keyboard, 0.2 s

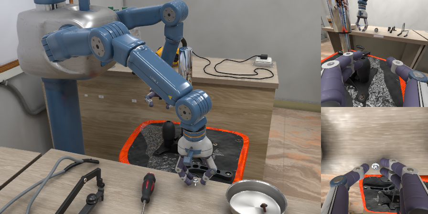R 93 581 761, 7 100 7, -95 4 31, 22, tips 0 -20 146, 12 19 147, -12 19 146. L -13 567 1247, -3 14 -99, -100 0 3, 50, tips 0 34 145, 12 -33 147, -12 -33 147. Camera 1364, -1 42 91, 100 2 0

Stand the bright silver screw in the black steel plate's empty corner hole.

R> a1 x1
